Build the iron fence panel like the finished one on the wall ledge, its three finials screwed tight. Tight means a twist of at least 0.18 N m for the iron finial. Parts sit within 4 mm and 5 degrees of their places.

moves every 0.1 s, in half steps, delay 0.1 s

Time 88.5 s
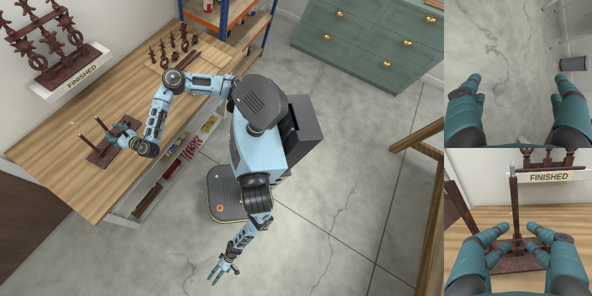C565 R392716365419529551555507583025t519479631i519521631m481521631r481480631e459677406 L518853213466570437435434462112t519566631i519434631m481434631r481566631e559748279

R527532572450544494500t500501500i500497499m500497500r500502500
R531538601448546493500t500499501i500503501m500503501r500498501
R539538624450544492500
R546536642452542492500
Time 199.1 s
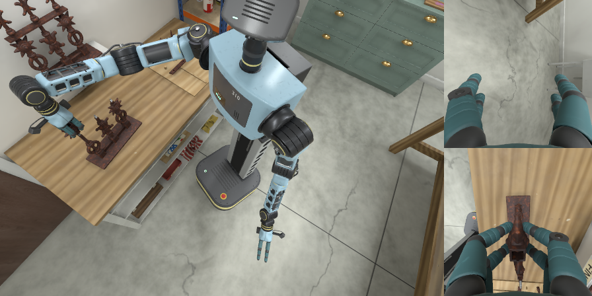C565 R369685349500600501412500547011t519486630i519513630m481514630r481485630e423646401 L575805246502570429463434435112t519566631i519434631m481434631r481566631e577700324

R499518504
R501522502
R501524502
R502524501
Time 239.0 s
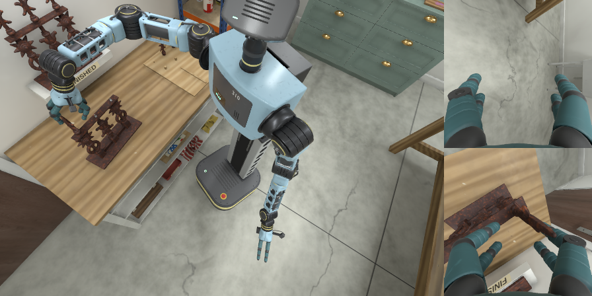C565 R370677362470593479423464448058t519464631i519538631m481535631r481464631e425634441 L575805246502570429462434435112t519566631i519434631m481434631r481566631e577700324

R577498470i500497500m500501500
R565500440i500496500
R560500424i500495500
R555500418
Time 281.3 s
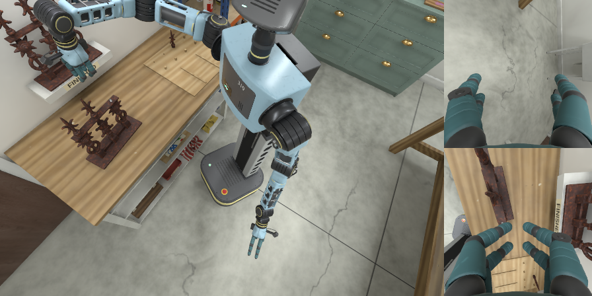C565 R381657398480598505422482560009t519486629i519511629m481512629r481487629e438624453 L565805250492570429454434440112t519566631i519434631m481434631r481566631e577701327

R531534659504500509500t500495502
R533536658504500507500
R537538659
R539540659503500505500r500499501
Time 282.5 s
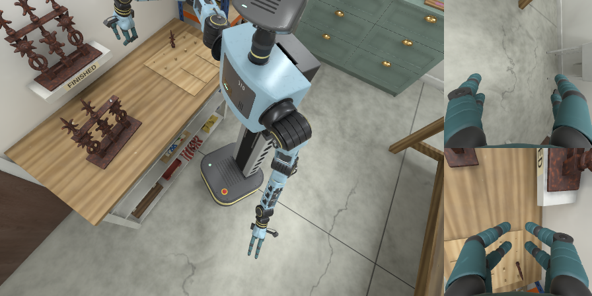C565 R400676471473596507423474558022t519481631i519519631m481519631r481481631e484637496 L565805250492570429454434440112t519566631i519434631m481434631r481566631e577701327

R558548646500500494500e589514515
R560548644e583516509
R563548643500500494500e569512506
R563550641500500492500e560508503
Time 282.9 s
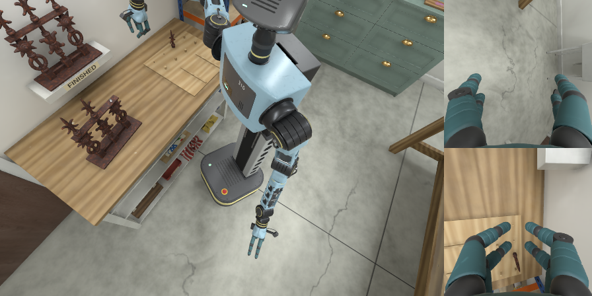C565 R409684494476597506422477558022t519481631i519519631m481519631r481481631e497639498 L565804250492570429454434440112t519566631i519434631m481434631r481566631e577700327

R565550642498500491500e550510500
R566550640499500489500e534510499
R568552638500500487500
R569554637498498485500
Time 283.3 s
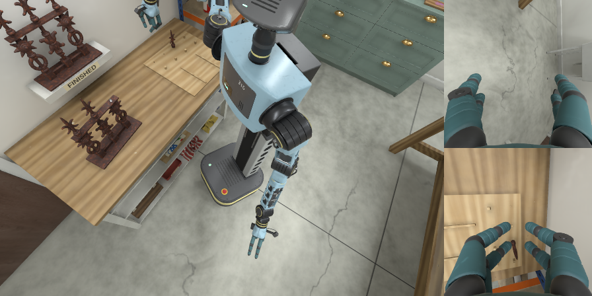C565 R419692516481598504421482558022t519481631i519519631m481519631r481481631e504640498 L565804250492570429454434440112t519566631i519434631m481434631r481566631e577701327

R572558633499498483500
R570562626497498480500
R562564610497500476500
R550564587495500476500
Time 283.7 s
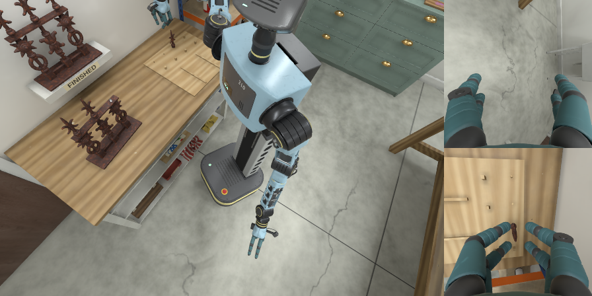C565 R430702537491600502419492558022t519481631i519519631m481519631r481481631e501641498 L565804250492570429454434440112t519566631i519434631m481434631r481566631e577701327

R532558555497500480500
R517550528500500487500
R506532508
hold
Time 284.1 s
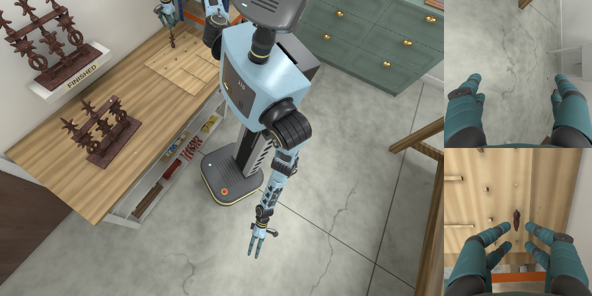C565 R434711544500600500418500558022t519481631i519519631m481519631r481481631e494642498 L565804250492570429454434440112t519566631i519434631m481434631r481566631e577701327

hold
hold
R500500500
hold
hold
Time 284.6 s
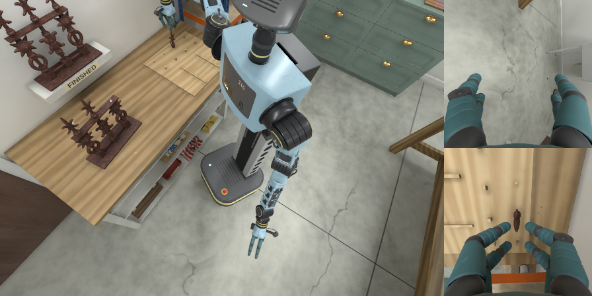C565 R434712544500600500418500558022t519481631i519519631m481519631r481481631e493642498 L565804250492570429454434440112t519566631i519434631m481434631r481566631e577701327

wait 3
R500498494
hold
R500498494
hold
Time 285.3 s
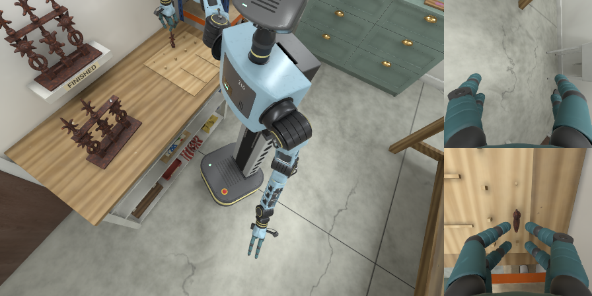C565 R434712544500600500418500558022t519481631i519519631m481519631r481481631e494642498 L565804250492570429454434440112t519566631i519434631m481434631r481566631e577701327

hold
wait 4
R503512497500498500500
R505528497
R505540497
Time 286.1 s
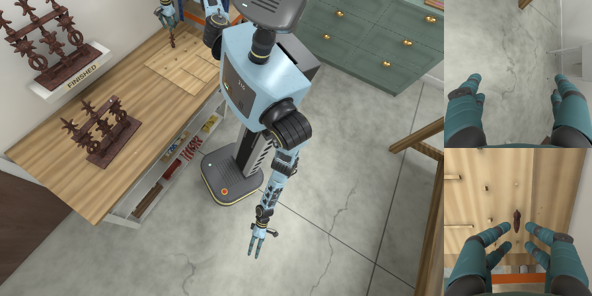C565 R434713543500600500418500557022t519481631i519519631m481519631r481481631e493642498 L565804250492570429454434440112t519566631i519434631m481434631r481566631e577701327

R503546497
R501548496
R501550498
R501548498
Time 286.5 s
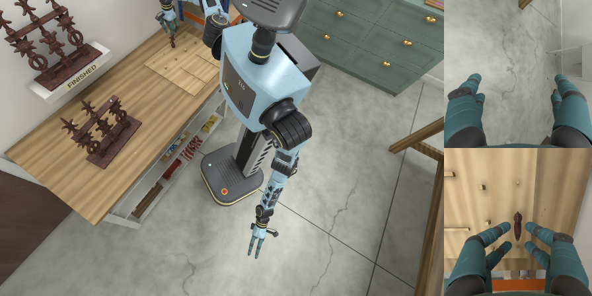C565 R435720543500600500418500557022t519481631i519519631m481519631r481481631e492645497 L565804250492570429454434440112t519566631i519434631m481434631r481566631e577701327

R501542498
R501528498
hold
hold
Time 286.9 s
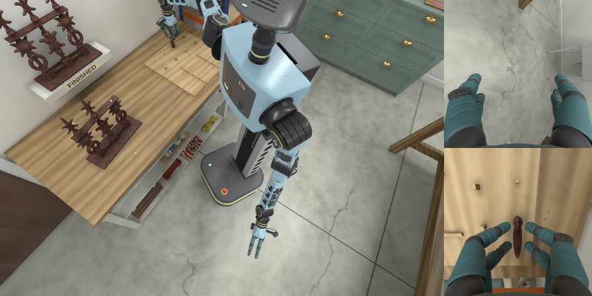C565 R435727543500600500418500557022t519481631i519519631m481519631r481481631e490647496 L565804250492570429454434440112t519566631i519434631m481434631r481566631e577701327

Rt500505500i500496501m500496501r500505500
hold
Rt500505500i500496500m500496500r500505500
Rt500505500i500494500m500494500r500505500
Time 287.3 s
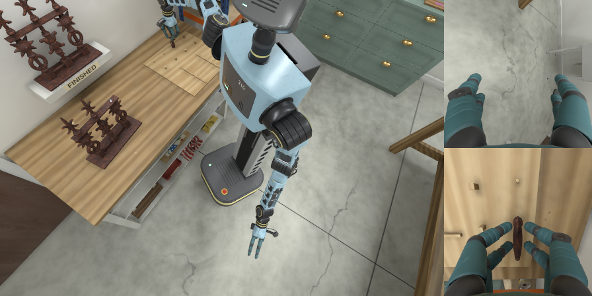C565 R435727543500600500418500557015t519485631i519516631m481516631r481485631e490647496 L565804250492570429454434440112t519566631i519434631m481434631r481566631e577701327

Rt500505500i500494500m500494500r500505500
Rt500505500i500495500m500495500r500505500
Rt500505500i500495500m500494500r500505500
Rt500501500i500494500m500494500r500505500
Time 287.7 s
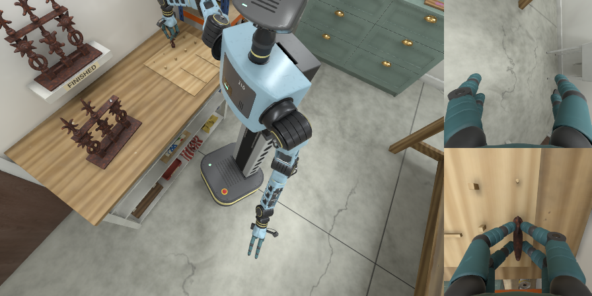C565 R434727543500600500418500557004t519491631i519511631m481511631r481490631e490647496 L565804250492570429454434440112t519566631i519434631m481434631r481566631e577701327

Rt500506497i500491496m500491496r500508496
Rt500516491i500476486m500477486r500523486
Rt500525484i500465474m500465474r500535474
Rt500526483i500463471m500463471r500537471
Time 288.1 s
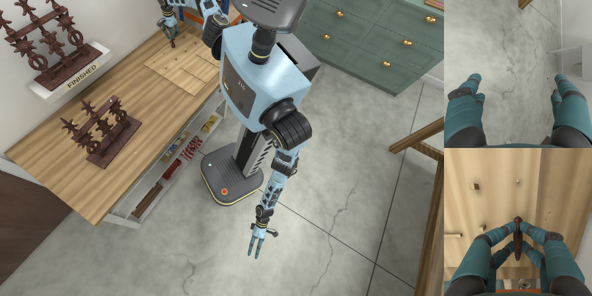C565 R435727543500600500418500557000t519493630i519508631m481508631r481492631e490647496 L565804250492570429454434440112t519566631i519434631m481434631r481566631e577701327

Rm500464472
Rr500536472
Rt500524485
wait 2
R501478498
R501460496500498500500
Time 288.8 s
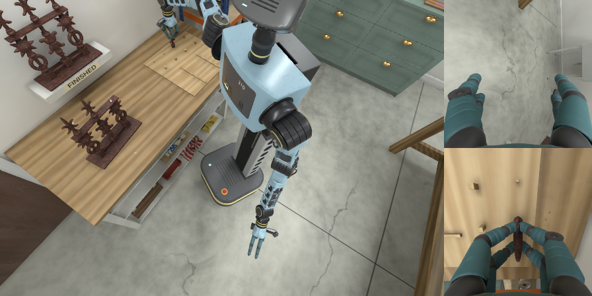C565 R434727543500600500418500557000t519493630i519508631m481508631r481492630e490647496 L565804250492570429454434440112t519566631i519434631m481434631r481566631e577701327

R498452491503488505500
R495454482507478512500
R482454455511464520500e571492508
R467450426514454523500e582492503
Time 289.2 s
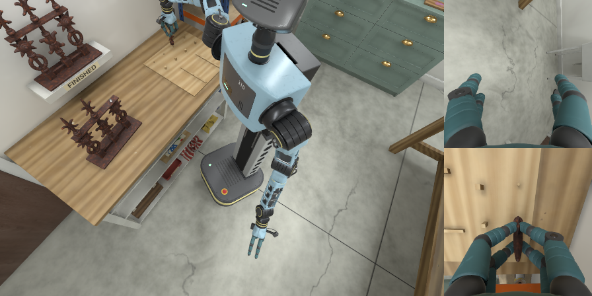C565 R433720541495600503413495549000t519493630i519508631m481508631r481492630e497644498 L565804250492570429454434440112t519566631i519434631m481434631r481566631e577701327

R453446395516450523500
R445444374517450521500
R441444358516454517500
R439446351514458515500
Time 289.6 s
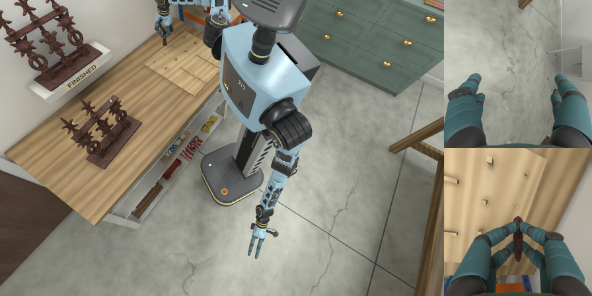C565 R425712524482598509405481523000t519493630i519508631m481508631r481492630e507642498 L565804250492570429454434440112t519566631i519434631m481434631r481566631e577701327

R442446348512460510500e498488501
R445448346510464507500e479492502
R447446347511466505500e464494502
R449446346509466505500
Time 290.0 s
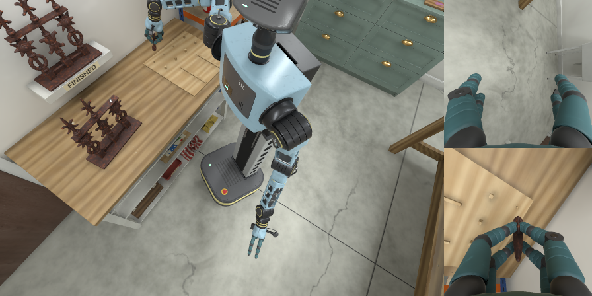C565 R416704501476596512403475502000t519493630i519508631m481508631r481492630e505640498 L565804250492570429454434440112t519566631i519434631m481434631r481566631e577701327

R451446346510468503500
R453446345508468500500
R455444345509468498500
R457442346509470498500
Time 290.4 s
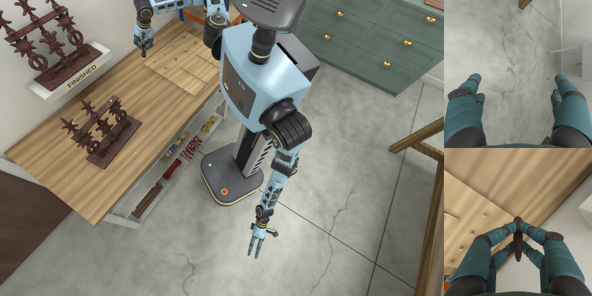C565 R408695477473595513405475483000t519493630i519508631m481508631r481492630e493638498 L565805250492570429454434440112t519566631i519434631m481434631r481566631e577701327

R459442347507470496500
R462440345507470496500
R464440346506468493500
R465438346506468493500
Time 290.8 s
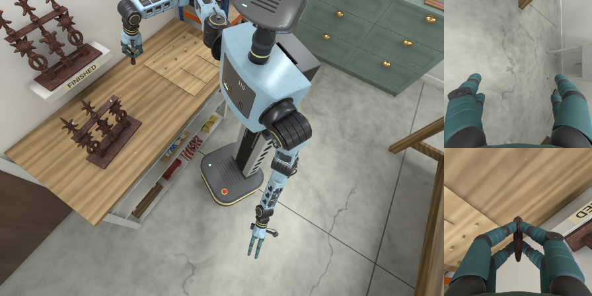C565 R401686453473596513408479467000t519493630i519508631m481508631r481492630e475635493 L565805250493570429454434440112t519566631i519434631m481434631r481566631e577701327

R468438345505468491500
R470438345503466488500
R474438345504464487500e388472405
R476438345502462486500e397466397
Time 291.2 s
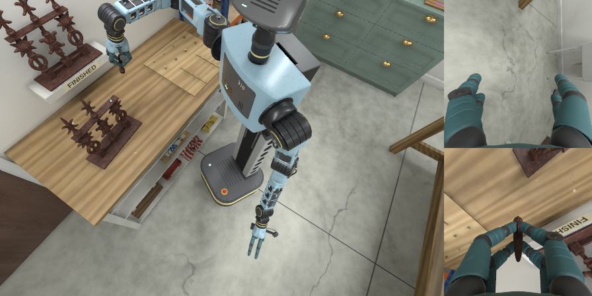C565 R396677429477597511414485450000t519493630i519508631m481508631r481492630e456633481 L565805250493570429454434440112t519566631i519434631m481434631r481566631e577701327

R478438346501460484500
R480438346499456481500
R484446356498450477500
R488458369495446474500
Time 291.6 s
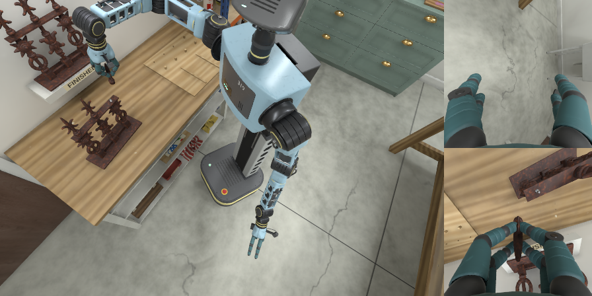C565 R392668405486599507427494432000t519493630i519508631m481508631r481492630e442627463 L565805250493570429454434440112t519566631i519434631m481434631r481566631e577701327

R491480402493448475500
R496498434492454479500t499523486m501464471
R499518466494468486500
R502530486
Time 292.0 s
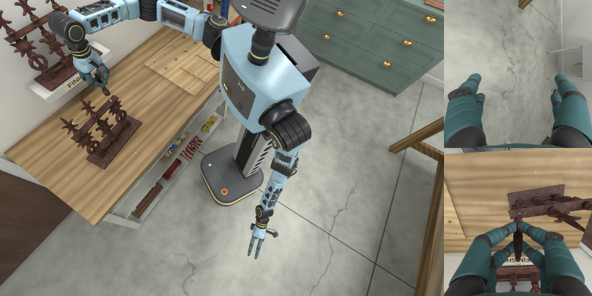C565 R390667391498600502447500415000t519493630i519508631m481508631r481492630e437626451 L565805250493570429454434440112t519566631i519434631m481434631r481566631e577701327

R501526496499492498500
hold
hold
hold
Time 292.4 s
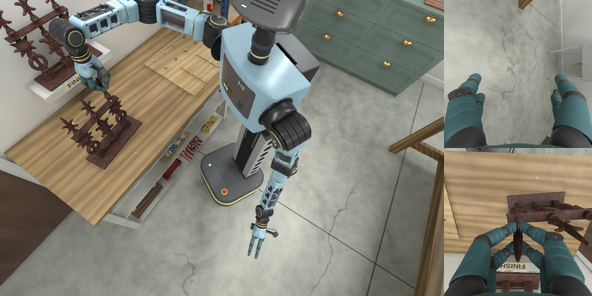C565 R390670391499600501450500414000t519493630i519508631m481508631r481492630e436627451 L565805250492570429454434440112t519566631i519434631m481434631r481566631e577701327

R504498501
hold
hold
hold
hold
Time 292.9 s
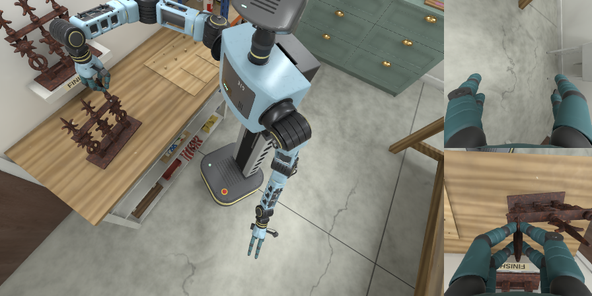C565 R390670391499600501450500414000t519493630i519508631m481508631r481492630e436627451 L565805250492570429454434440112t519566631i519434631m481434631r481566631e577701327

hold
hold
R503498503
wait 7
R502504501498502499500i501463470
R501510502
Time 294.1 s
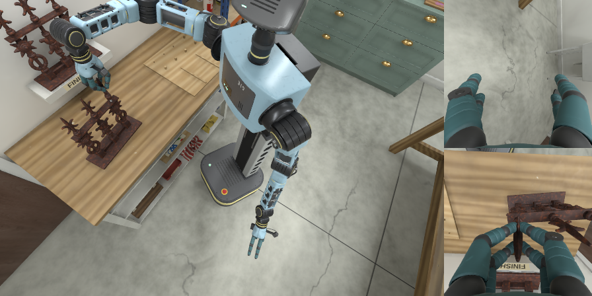C565 R390670391499600501449500414000t519493630i519508631m481508631r481492630e437627451 L565805250492570429454434440112t519566631i519434631m481434631r481566631e577701327

R501518502
R501522502500510500500
R502518501500546500500e500500500
R502510501500582500500e499498498
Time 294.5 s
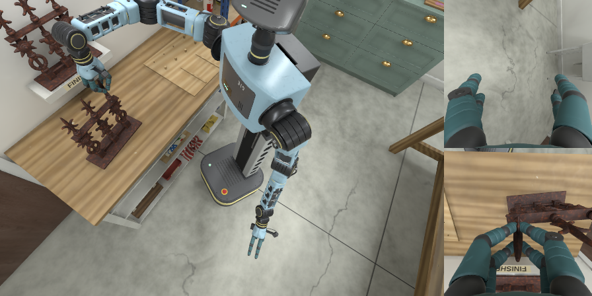C565 R390674391500600500443500418000t519493630i519508631m481508631r481493630e437629452 L565805250492570429454434440112t519566631i519434631m481434631r481566631e577701327

R502502501500578500500e502494501
R502500501500552500500
hold
hold
